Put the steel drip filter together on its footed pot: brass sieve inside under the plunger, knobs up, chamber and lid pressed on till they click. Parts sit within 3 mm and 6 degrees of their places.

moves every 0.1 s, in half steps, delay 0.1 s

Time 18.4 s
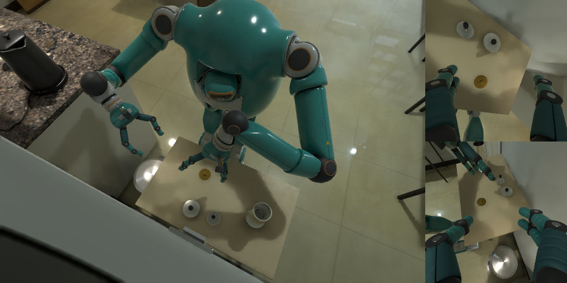C561 R447657335556569454437500423079t500451645i512547647m488547646e397663417 L490674315461589476408460503126t500575645i512426647m488426647e578654312

L431560538534492505500
L431558530532492505500
L440548521522496503500
L456534513510498502500
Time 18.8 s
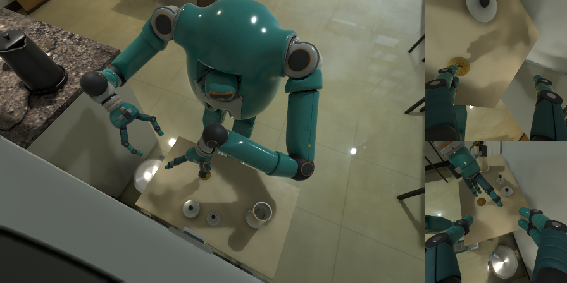C561 R447657335556569454437500423079t500451645i512547647m488547646e397663417 L475687322459591494410458489126t500575645i512426647m488426647e568663316

L476516507
hold
L500500498
hold
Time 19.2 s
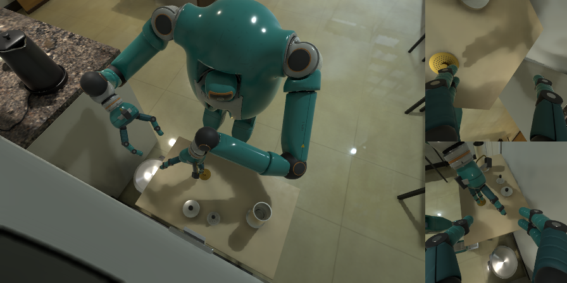C561 R447657335556569454437500423079t500451645i512547647m488547646e397663417 L472689322459591495410458488126t500575645i512426647m488426647e565664317

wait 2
Li500486494m500499500
Li500480489
Li500481489
Li500489492
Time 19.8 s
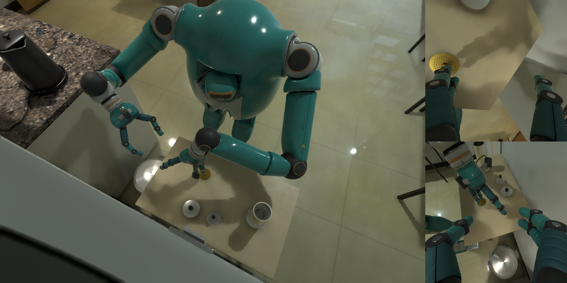C561 R447657335556569454437500423079t500451645i512547647m488547646e397663417 L472689322459591495410458488126t500575645i512412640m488425646e565664317

hold
hold
hold
hold
